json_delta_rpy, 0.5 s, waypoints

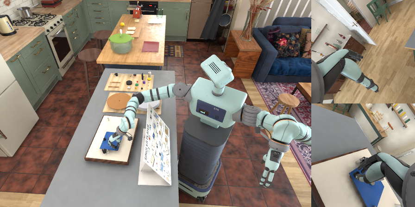R 585 -410 88, -2 1 -100, 73 -68 -2, 11, tips 13 27 104, 20 50 106, 5 50 106. L 495 332 391, 0 0 -100, -98 -20 0, 81, tips 13 10 103, 18 -89 104, 3 -90 105. Base. Camera 1032 176 1089, -62 -40 -68, -55 84 1

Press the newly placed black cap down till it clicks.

{"right": {"position": {"x": 0.3, "y": -0.1, "z": -8.0}, "grip": 0.00, "thumb": {"thumb_x": 0.1, "thumb_y": 6.2, "thumb_z": 0.0}, "index": {"index_x": 0.1, "index_y": -9.2, "index_z": -0.8}, "middle": {"middle_x": 0.0, "middle_y": -7.9, "middle_z": -0.9}}, "left": {"position": {"x": 0.3, "y": -0.1, "z": -0.1}}, "base": {"forward": 0.1, "left": 0.0, "turn_left": 0.0}}
